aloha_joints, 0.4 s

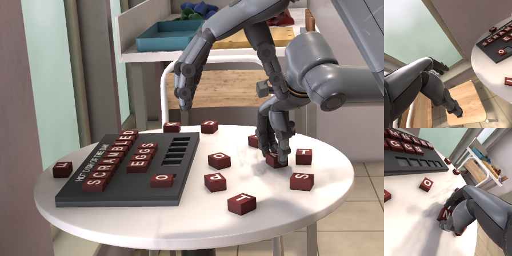R joints -26 13 -29 128 -38 -100 88, 333 -270 29, 0 -1 -100, 33 -94 1, 33, tips 16 20 124, 26 69 125, 6 69 125, -13 40 66. L joints 9 -2 -33 139 -20 -115 23, 426 100 236, 0 0 -100, -100 0 0, 96, tips 17 13 122, 29 -106 123, 6 -107 125, -18 -107 121. Torso joints 603. Base. Camera 468 872 419, 2 -96 -28, -100 0 -6
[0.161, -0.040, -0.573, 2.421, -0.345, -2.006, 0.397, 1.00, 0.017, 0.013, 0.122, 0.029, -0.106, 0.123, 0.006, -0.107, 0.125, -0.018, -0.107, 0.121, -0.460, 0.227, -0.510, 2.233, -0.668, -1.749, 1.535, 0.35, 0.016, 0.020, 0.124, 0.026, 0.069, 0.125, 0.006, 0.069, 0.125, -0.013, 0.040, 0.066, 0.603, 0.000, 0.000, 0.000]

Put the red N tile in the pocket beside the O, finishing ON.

[0.164, -0.041, -0.572, 2.421, -0.345, -2.008, 0.396, 1.00, 0.017, 0.013, 0.122, 0.029, -0.106, 0.123, 0.006, -0.107, 0.125, -0.018, -0.107, 0.121, -0.292, 0.309, -0.513, 2.239, -0.520, -1.700, 1.296, 0.17, 0.018, 0.034, 0.122, 0.026, 0.064, 0.124, 0.006, 0.063, 0.123, -0.013, 0.040, 0.063, 0.603, 0.000, 0.000, 0.000]
